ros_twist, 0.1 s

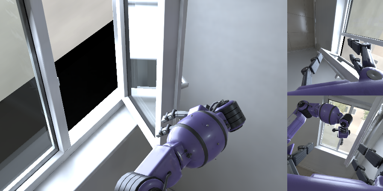R 252 -189 1587, 56 82 -7, 83 -56 6, 128. L 532 77 1498, 49 44 -75, 26 75 61, 90. Camera -276 320 2445, 72 -13 -68, -18 -98 -1

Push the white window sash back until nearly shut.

right_twist: {linear: {x: 0.000, y: 0.000, z: 0.000}, angular: {x: 0.00, y: 0.00, z: 0.00}}
right_gripper: {position: 0.128}
left_twist: {linear: {x: 0.146, y: -0.161, z: -0.056}, angular: {x: 0.46, y: -0.37, z: -0.36}}
left_gripper: {position: 0.090}
